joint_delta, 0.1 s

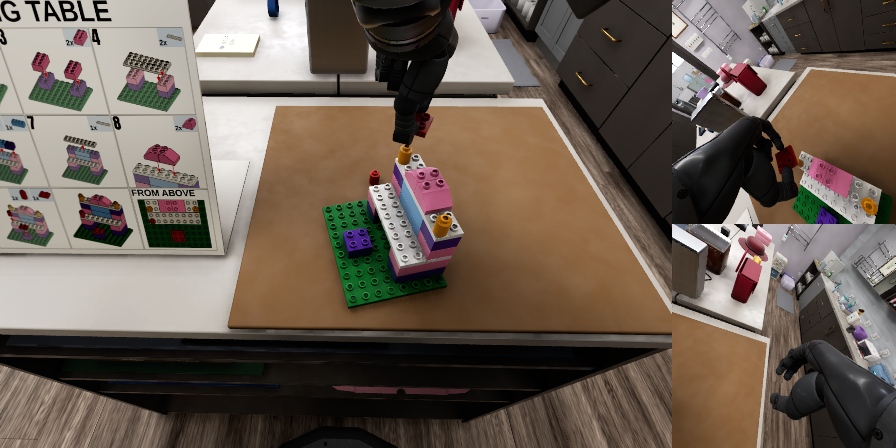R joints 157 50 -104 96 -85 99 -120, 480 -287 314, 0 0 -100, 94 -35 0, 27, tips 15 25 125, 24 67 125, 6 68 126, -10 40 66, -22 39 59. L joints 135 14 -96 100 89 -71 69, 476 -72 165, 1 0 -100, -93 37 -1, 16, tips 17 -25 107, 18 -67 108, 6 -45 63, -10 -43 56, -22 -41 51. Torso joints 166. Base. Head 2 42. Camera 170 1 386, 60 3 -80, 3 -100 -1

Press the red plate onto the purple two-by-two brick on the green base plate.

R499500499501499499500501t500499500i500500500m500500500r500500500l500500499 L546494466585498426733485t501488495i502512494m500500500r500500500l500500500 B500500500 E500500
